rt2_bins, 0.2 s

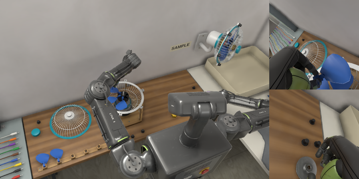R 358 -458 27, 0 0 -100, 92 -40 0, 22, tips 16 21 107, 17 73 107, 6 44 74, -10 40 66, -22 39 60. L 562 98 215, -2 1 -100, -39 -92 0, 0, tips 15 -37 124, 16 -56 125, 6 -45 63, -10 -42 56, -22 -42 51. Base. Camera -281 403 1222, 58 -31 -76, -41 -91 6

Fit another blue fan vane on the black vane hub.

0 128 128 128 128 128 128 195 128 128 128 128 128 128 128 128 128 128 128 128 128 128 128 121 97 123 128 126 112 255 128 128 128 128 128 128 128 128 128 128 128 128 128 128 128 128 128 128
